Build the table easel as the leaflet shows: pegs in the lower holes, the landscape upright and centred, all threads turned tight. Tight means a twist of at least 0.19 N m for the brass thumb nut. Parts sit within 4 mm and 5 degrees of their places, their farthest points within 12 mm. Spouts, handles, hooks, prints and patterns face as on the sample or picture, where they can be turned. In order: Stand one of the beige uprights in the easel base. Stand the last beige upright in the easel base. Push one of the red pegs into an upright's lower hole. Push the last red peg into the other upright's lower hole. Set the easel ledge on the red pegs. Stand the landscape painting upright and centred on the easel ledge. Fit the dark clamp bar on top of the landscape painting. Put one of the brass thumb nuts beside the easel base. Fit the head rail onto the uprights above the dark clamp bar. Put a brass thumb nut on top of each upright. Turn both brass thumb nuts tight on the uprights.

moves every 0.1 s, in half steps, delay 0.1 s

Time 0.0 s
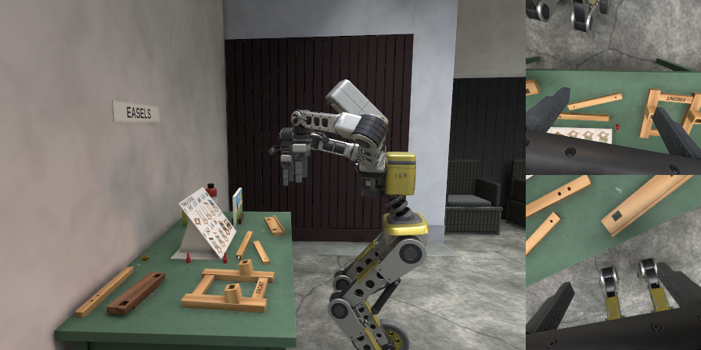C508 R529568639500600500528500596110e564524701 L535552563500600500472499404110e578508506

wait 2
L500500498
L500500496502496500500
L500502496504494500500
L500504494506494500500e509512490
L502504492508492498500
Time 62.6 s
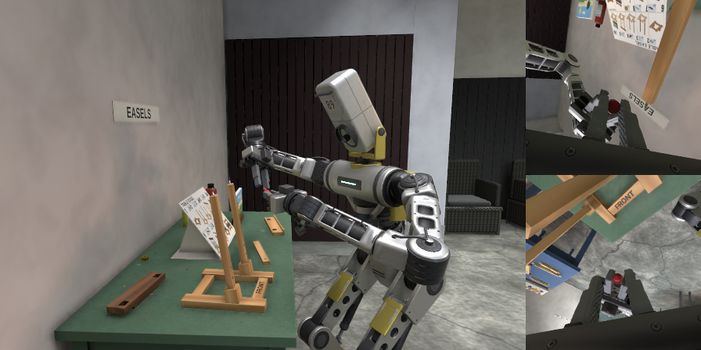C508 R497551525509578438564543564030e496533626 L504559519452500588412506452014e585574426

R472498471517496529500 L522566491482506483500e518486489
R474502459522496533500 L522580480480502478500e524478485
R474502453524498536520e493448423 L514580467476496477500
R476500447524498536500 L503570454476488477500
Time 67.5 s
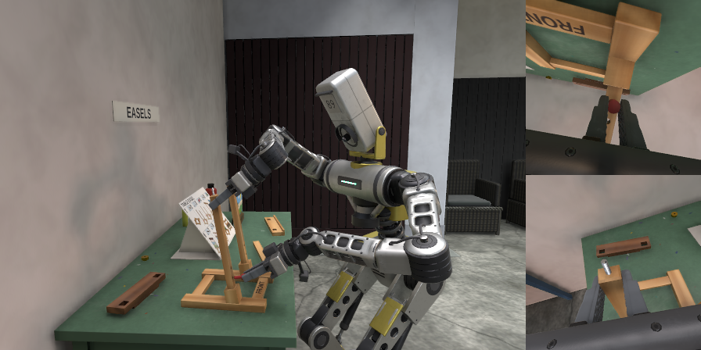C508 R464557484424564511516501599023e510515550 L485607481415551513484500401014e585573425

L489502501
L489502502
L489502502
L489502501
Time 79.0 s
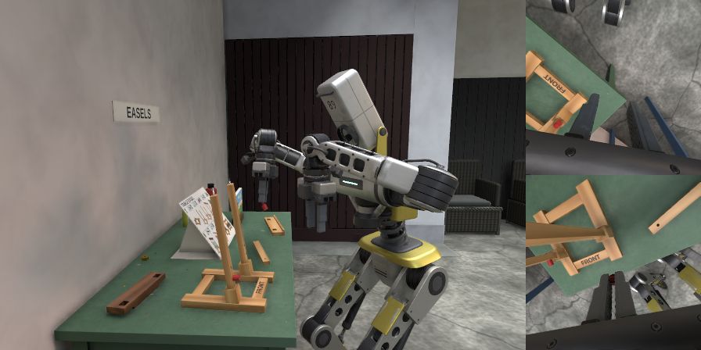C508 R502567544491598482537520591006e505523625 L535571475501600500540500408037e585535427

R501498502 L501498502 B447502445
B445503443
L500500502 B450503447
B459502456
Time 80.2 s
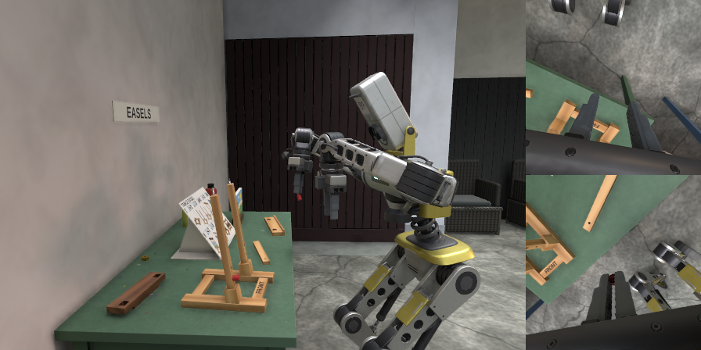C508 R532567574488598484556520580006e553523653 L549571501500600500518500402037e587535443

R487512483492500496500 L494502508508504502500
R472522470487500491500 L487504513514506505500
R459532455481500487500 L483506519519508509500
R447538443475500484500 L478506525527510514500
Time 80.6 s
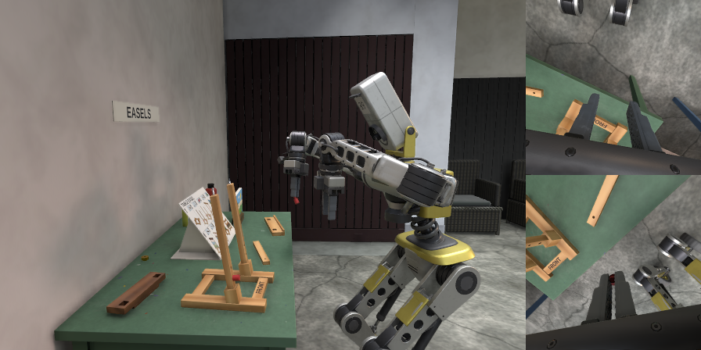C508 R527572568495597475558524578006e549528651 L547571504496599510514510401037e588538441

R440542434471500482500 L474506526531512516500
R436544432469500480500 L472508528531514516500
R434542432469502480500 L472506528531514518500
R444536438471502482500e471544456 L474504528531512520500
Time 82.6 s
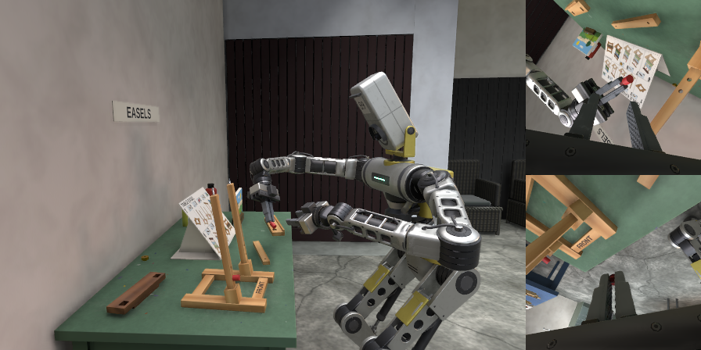C508 R506586545516580442565535567006e538546636 L522579528445518581425533442037e606574435

L477526519495494554500
L473534520489492555500
L471538522487490553500
L471540522485490549500
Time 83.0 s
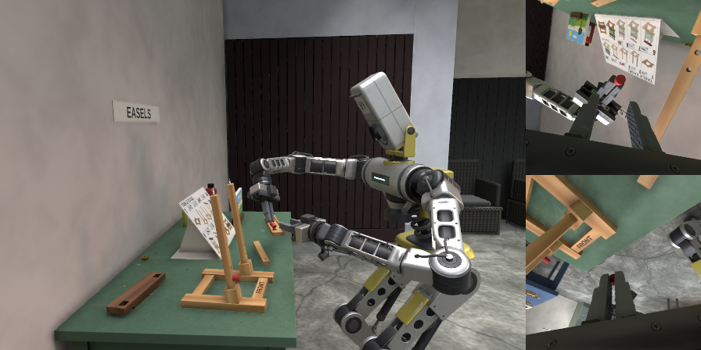C508 R506586545516580442565535567006e538546636 L516586533437499578422497437037e607594446

L473538520485490543500
L479528515488492529500
L487518509491494517500
L496508506495498510500
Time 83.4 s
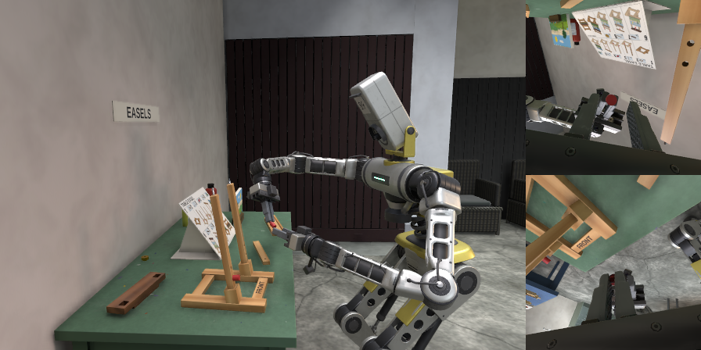C508 R506586545516580442565535567006e538546636 L512592536434490575429474434037e610609460

hold
L500500500
hold
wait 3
R500498498 L500498500
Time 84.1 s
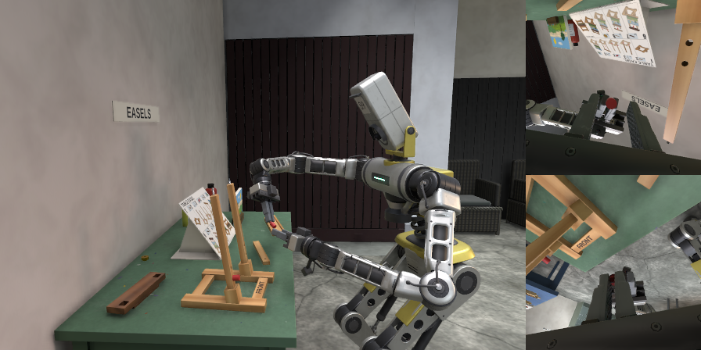C508 R506586545516580442565535567006e538546636 L512592536434490575430473434037e610610461

hold
hold
hold
L498498502e493492492
L496496506e489490489
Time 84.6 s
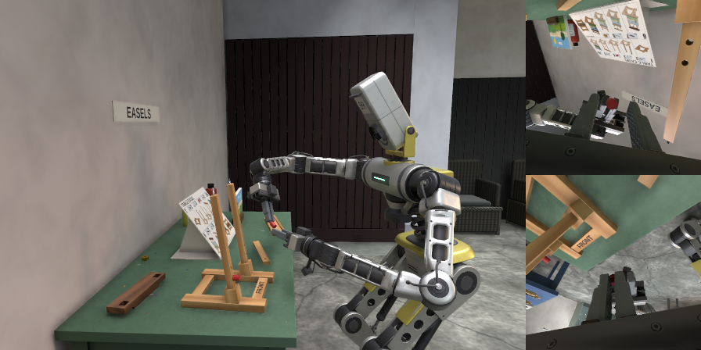C508 R506586545516580442565535567006e538545636 L512592536434490575430473434037e609609460

L491492511e482490493
L489490515e476486495
L487488517498498498500e472482492
L487488519e471480490
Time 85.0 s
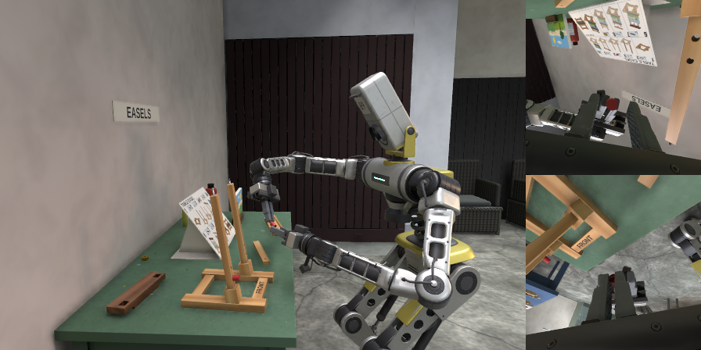C508 R506586545516580442565535567006e538545636 L509590539434490575430473434037e605606459

L491490515e475482490
L494494508e484486493
Le492494498
L500500502500500500462
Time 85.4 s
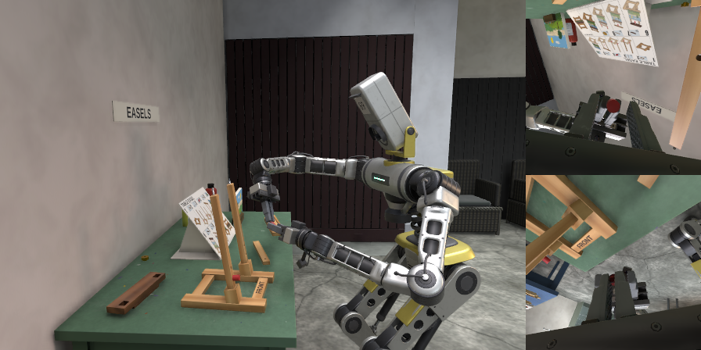C508 R506586545516580442565535567006e538546636 L508588542434491574430473434037e601603457

hold
hold
hold
hold
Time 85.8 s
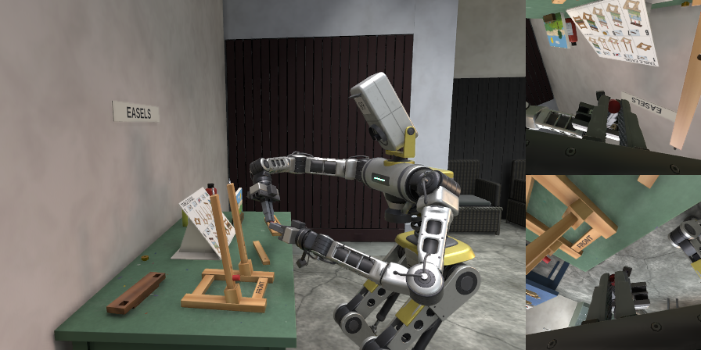C508 R506586545516580442565535567006e538546636 L508588542434491574430473434014e601603457

hold
R500500502500500500524
hold
R500500500
hold
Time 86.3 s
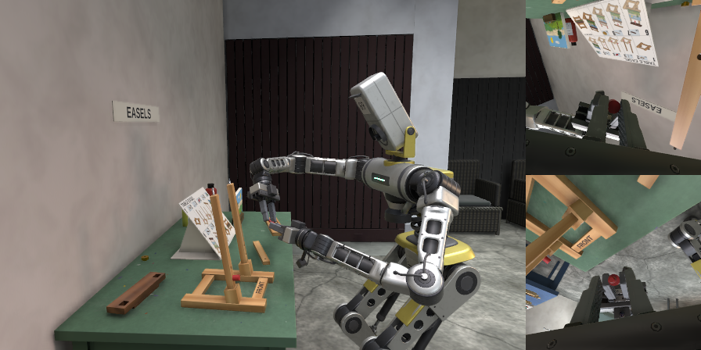C508 R506586545516580442565535567030e538546636 L508588542434491574430473434014e601603457

R500500500
R496498506
R491492511
R485484515502500504500 L498500500498502498500
R481476513505500510500 L496500496496506496500
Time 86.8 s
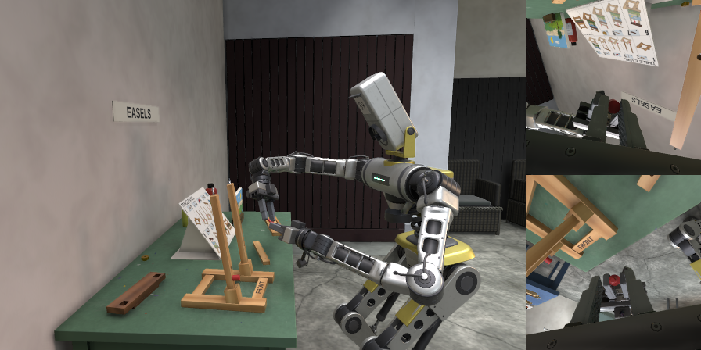C508 R504584547515581443565536567030e538545636 L507588542434491575429473434014e600603457

R478470505511498517500 L495500492493510490500
R476464493514496525500 L493502488491514483500
R477462481518494531500 L489504481485514479500
R480462473520494535500e499446460 L489508479484512475500
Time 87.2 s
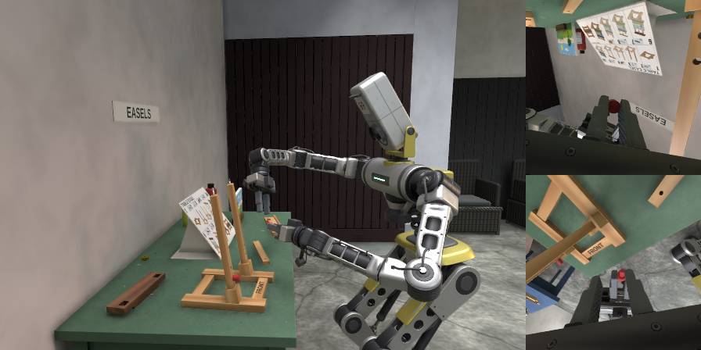C508 R499577546502588452556539573030e538538632 L506589539441504580421477443014e596596453

R480460469522494535500 L492512475482504471500
R480460469524494536520 L496518472482496469500
R478462469524494536500 L498520472484486469500
R476462468524492536500 L498524474486478473500
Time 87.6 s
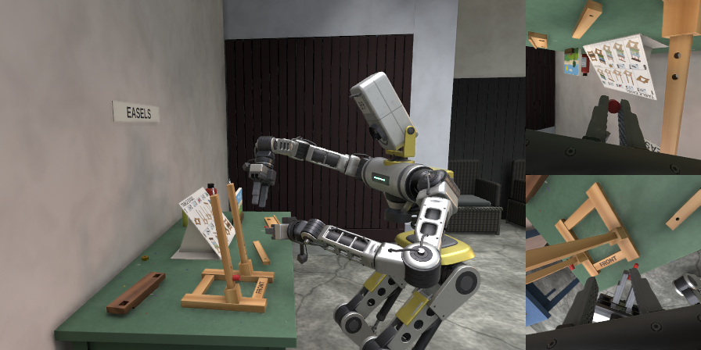C508 R494568539479592467542539582050e538526621 L504592533442528577419488443014e592584446

R478466473526492534500 L499524478487470477500
R478466473526494534500 L499526480491466479500
R476466474526494532500 L495524482493464482500
R475468476528494532500 L491524483495462486500
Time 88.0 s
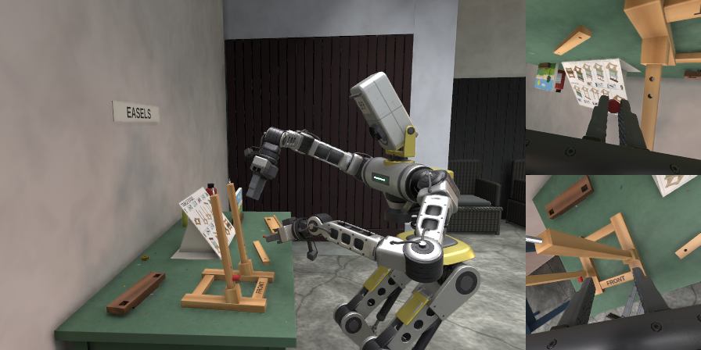C508 R489561533458589483528530591050e541519608 L504598529432543559433495426014e592584446

R477472481528494532500e522472443 L489524483497458488500
R477472483528494532500e523474445 L487522487499458490500
R477472485528496530500 L481522491499458490500
R477474487528496530500 L476524493499458492500
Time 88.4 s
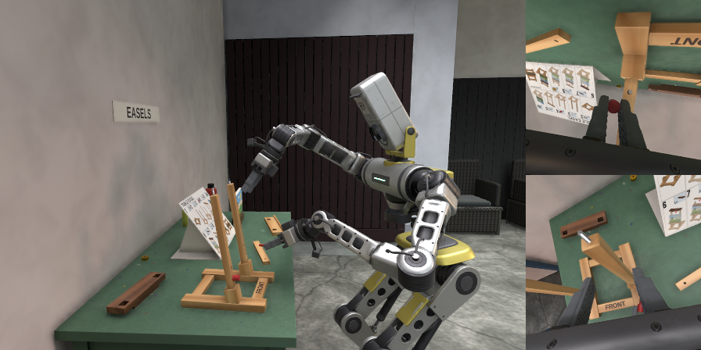C508 R483554529436577502518513597050e545514596 L500603526420551532462498407014e590593454

R481478491526496528500 L474520494500462494500
R484480495523498523500 L476518497502468496500
R488486495515500515500 L480512497502478498500
R492494498509500509500 L488508499500486498500
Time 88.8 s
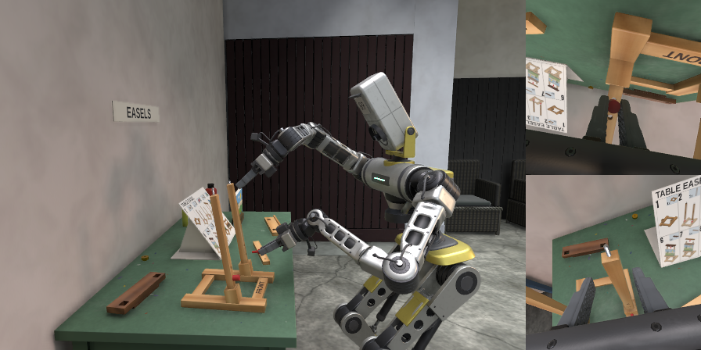C508 R480550527426566511516501599050e548513588 L496606525416552516482500402014e586598463

R496498500
hold
L500500500
hold
hold
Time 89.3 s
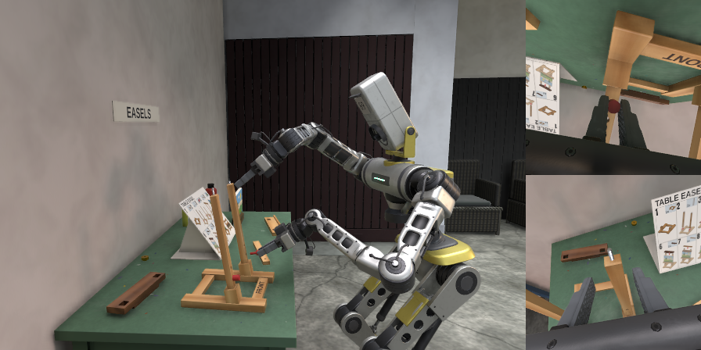C508 R480550527425565512516500599050e548513587 L495607525416553513484500401014e586599465

R496504500 L498500500
R492508501500500502500
R484516505 L496502502
R478520507 L494502502
R474524506 L492502501500498498500
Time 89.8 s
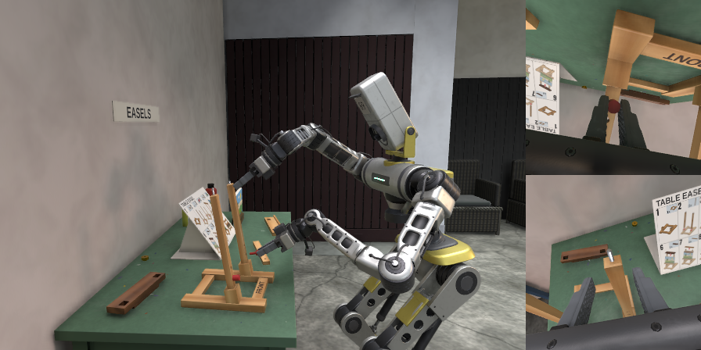C508 R477552528424564512516500599050e547515588 L494607525416553513484500401014e585599465

R474524506500502500500 L494500502
R480518505 L496500500
R488512503 L496500500
R494504502500500502500
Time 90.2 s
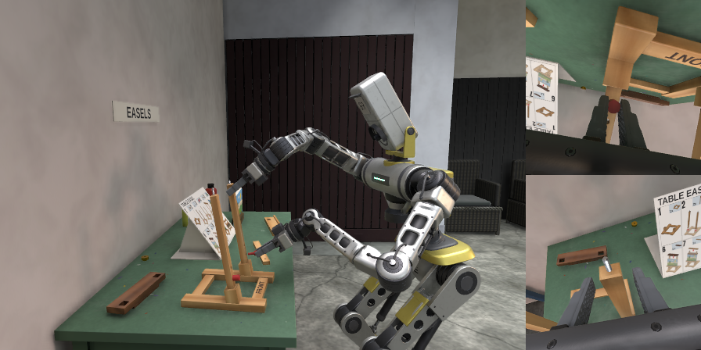C508 R472557529424564513517500599050e546519587 L493607525417554513485500401014e584598466

hold
hold
R500500500500500500460
R500500500500500500460
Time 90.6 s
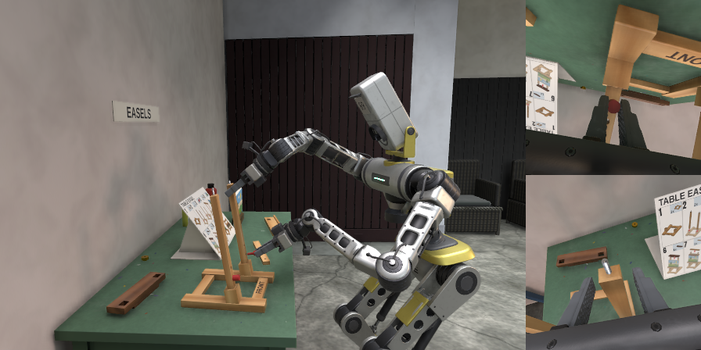C508 R472557529424563513517500599050e545519587 L493607525417554513485500401014e584598466

R500500500500500500460
R500500500500500500490
R500500500500500500490
R500504500500500500490
R502508500
R502512500 L498502500
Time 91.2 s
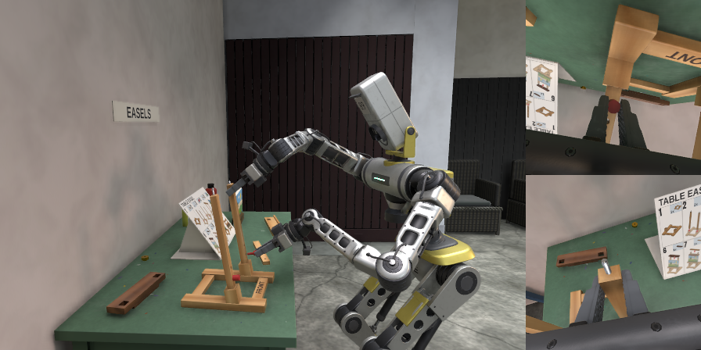C508 R472557529424563513517500599023e545519587 L493607525417554513485500401014e584598466

R502518498 L494502500
R502522498 L490502501
R502524498 L488502501
L488504501e492492501
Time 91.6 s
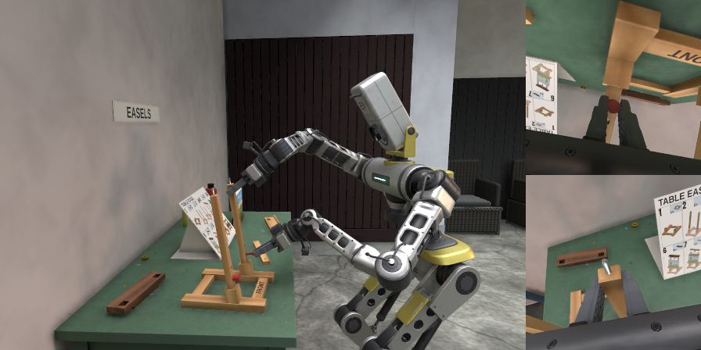C508 R472557529423563512517501599023e545519587 L491607525417554513485500401014e583598467

R502524498500500498500 L490502501
L490502501
L488502501
hold
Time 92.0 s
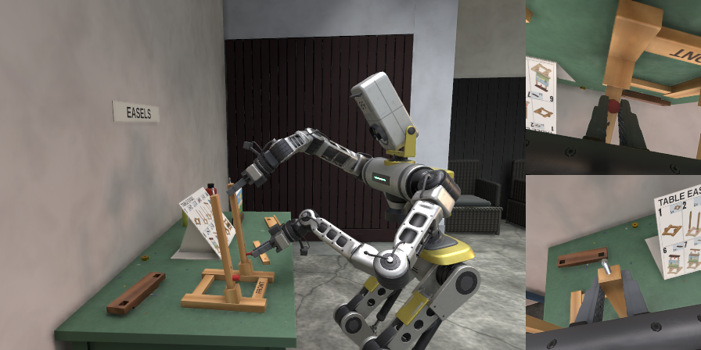C508 R472557530423563512517501599023e545519588 L491608526417554512485500401014e583597467

hold
L490502501
R502526496 L488504501
R502528496 L484504501
L480504503
R502530496 L474506502
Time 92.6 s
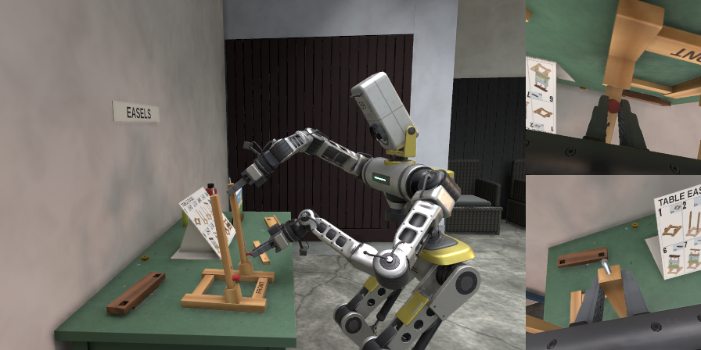C508 R472557530423563512516501599023e545519588 L490608526417554512485500401014e582597467

L470506504
L470506504
L472506504
L476506502502500504500
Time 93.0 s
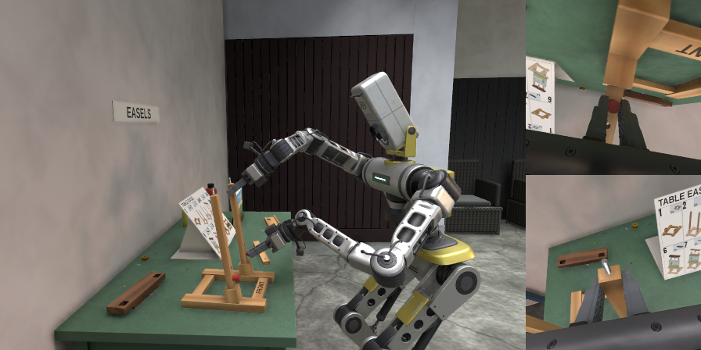C508 R472557530423563512517501599023e545519588 L487608526417554512485500401014e580597469

L480506503
hold
hold
R502526496 L484504501
R502522498 L488504501
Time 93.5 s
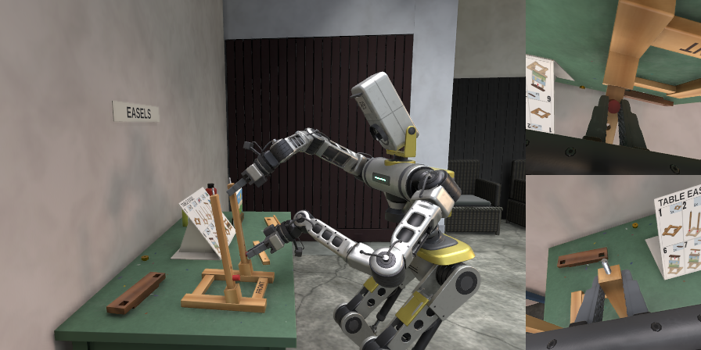C508 R472557530423563512516501599023e545519588 L486608526416553513485500401014e581597469

R502516498500500498500e504494496 L492502501500500500500
R500508500e504494498 L494502500
R500504500500500500500 L498500500
R500502500500500500527 L500500500500500500524
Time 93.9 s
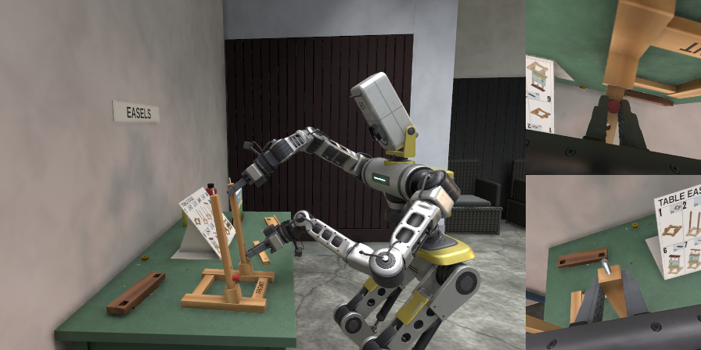C508 R472557530423563512516501599023e546518588 L486608526416553512485500401014e581597469

R500500500
hold
hold
R502500500
R510494499 L508500499
